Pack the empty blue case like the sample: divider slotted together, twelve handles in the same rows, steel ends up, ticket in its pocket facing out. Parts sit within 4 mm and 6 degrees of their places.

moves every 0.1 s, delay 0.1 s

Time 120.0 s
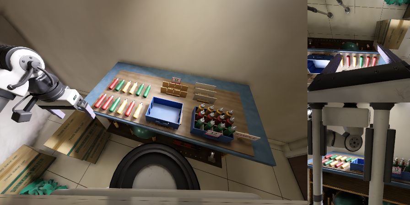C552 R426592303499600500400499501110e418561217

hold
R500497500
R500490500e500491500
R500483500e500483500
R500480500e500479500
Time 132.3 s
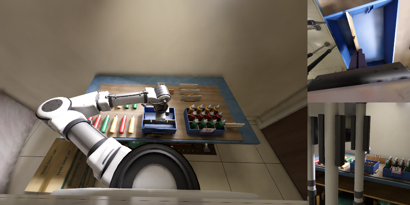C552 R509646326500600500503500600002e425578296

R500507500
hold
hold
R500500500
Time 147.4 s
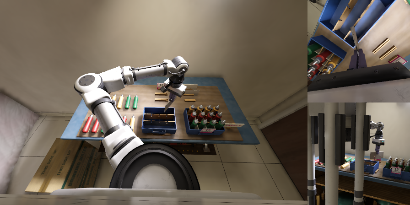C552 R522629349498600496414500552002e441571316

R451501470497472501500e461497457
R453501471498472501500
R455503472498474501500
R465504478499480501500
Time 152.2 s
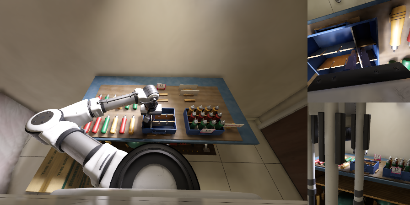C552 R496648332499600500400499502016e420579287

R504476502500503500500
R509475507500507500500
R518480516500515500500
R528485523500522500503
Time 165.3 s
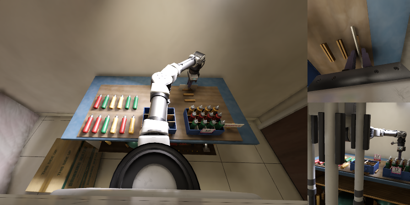C552 R568650407500600501502499600018e509584339

hold
hold
hold
R500498500
R500491500
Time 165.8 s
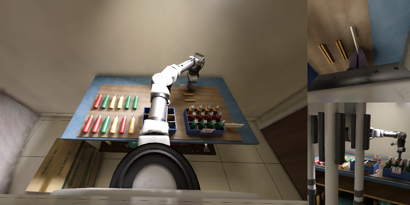C552 R569650407500600502502498600002e510584339

R499482500500499500500
R497476497500496500500e492485502
R494475491499491500500e483483501
R486477479499484501500
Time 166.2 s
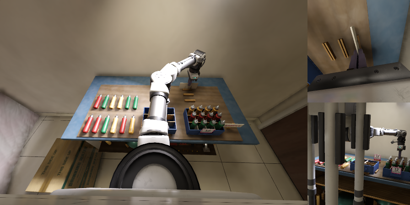C552 R568642406500600502498498600002e506578339

R479480468499477501500
R472485458498473501500
R469488453497471501500e446492493
R468490451497471501500e447490489
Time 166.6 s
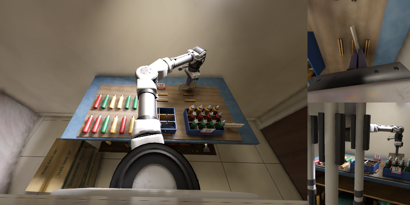C552 R559635392499600501466499594002e485574338

R468491450498471501500
R467494449498471501500
R467492450498471501500
R468494449497471501500e457493480
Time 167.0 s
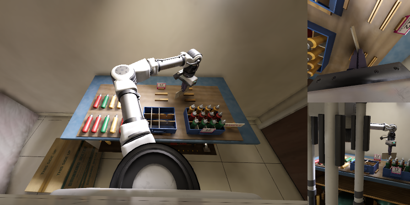C552 R546631372498600498431500572002e464571331

R468495449497471501500
R468496450498471501500
R467497450498471501500
R468498451498471501500e461496470
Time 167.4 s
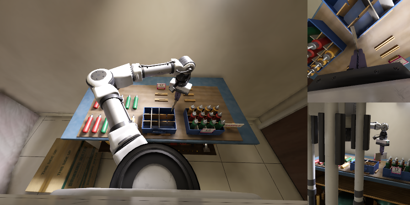C552 R533630351498600496408500538002e447570321

R470500453498473501500e464494469
R477502463498479501500
R484504475498486501500
R492503488499493500500
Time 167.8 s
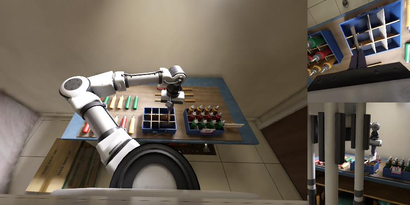C552 R522630334499600494400500505002e436569311

hold
hold
hold
hold
R501501500499500500500
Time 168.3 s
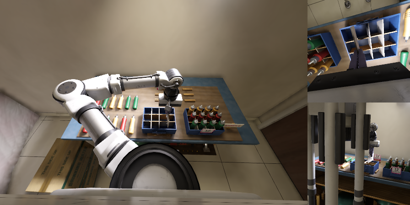C552 R520631332500600493400500502002e435569309

R501503501
R501505501
R501507501
R500506501501500500500
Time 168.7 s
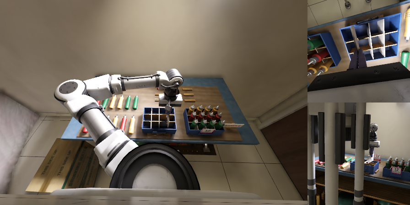C552 R521632332500600492400500502002e435570310

R500504501
R500503501502500500500
hold
R500502500502500500500
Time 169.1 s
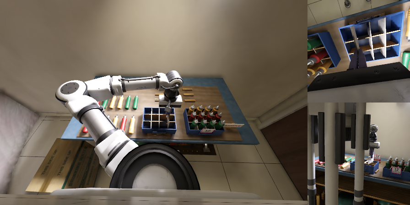C552 R521634333500600494400500502002e435571310

R500502500502500500500
R500502500502500500500
R500503500502500500500
R500504500502500500500
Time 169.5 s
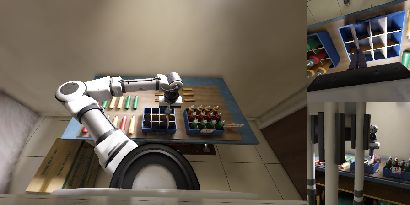C552 R521635333500600496400500502002e435571310

R500505500502500500500
R500508499502500500500
R500513499502500500500
R499517499
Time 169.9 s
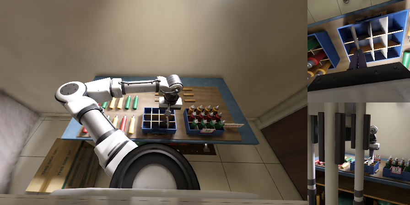C552 R521638332499600500400499502002e434572309

R500519499e501507501
R500520499e500506501
R500520500
R500516500
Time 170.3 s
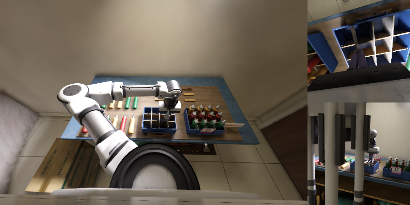C552 R521646332499600500400499502002e435576310

R500513500
R500507500
hold
hold
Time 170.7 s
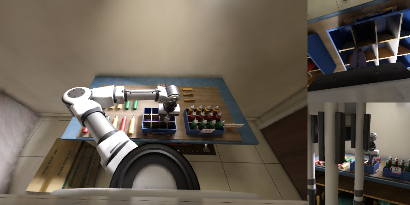C552 R521650332499600500400499502002e435578310

R500500500
hold
hold
hold
R500500500500500500514
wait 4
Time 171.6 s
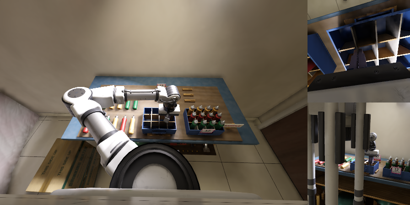C552 R521650332499600500400499502014e435578310

hold
hold
R500494500
R500486500
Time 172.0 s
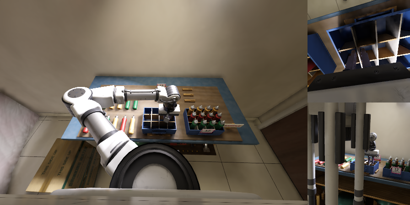C552 R521649332499600500400499502016e435577310

R500478502498500500500
R501476506494500500505
R505480516487500500500
R509488527481500500521
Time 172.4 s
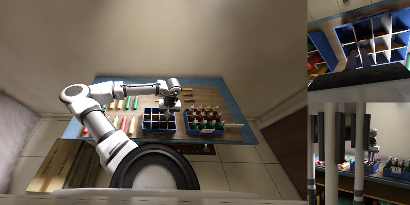C552 R521640335499600491400500502016e437574312

R513497538476501500500
R515504544473501501526e545513536
R516511544472500501500e554516537
R515516541473500501500e558516533
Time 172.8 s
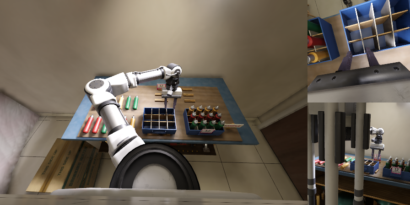C552 R527641352499590456400500502042e454580326

R512517532479500501500e552511525
R508513522486500501500e541507517
R503509511493500501500e523505508
Re507502502
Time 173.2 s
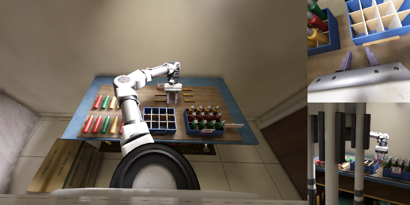C552 R531647361499577436400500502042e472584334

hold
hold
hold
B501502500
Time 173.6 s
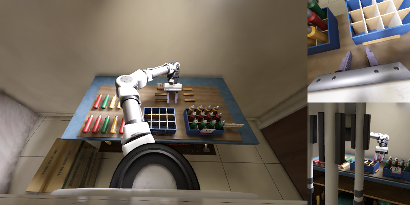C552 R530646362498577436400500502042e472583334

B502507500
B503513500
B504520500
B505525500
